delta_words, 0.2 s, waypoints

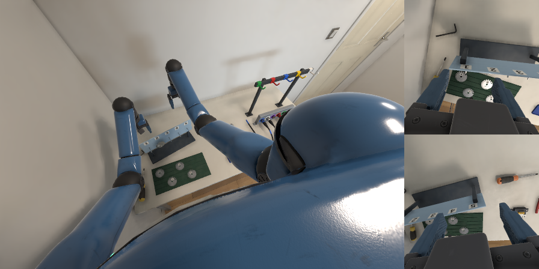R -132 585 604, 0 100 0, 87 0 49, 94. L -337 635 417, -3 100 4, 87 0 49, 76. Camera 928, 0 84 54, 100 0 0

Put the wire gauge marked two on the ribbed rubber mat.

R right 1 up 1 near 1 tipaway 0 L right 25 down 5 near 28 tipaway 6 tipleft 4 close 1
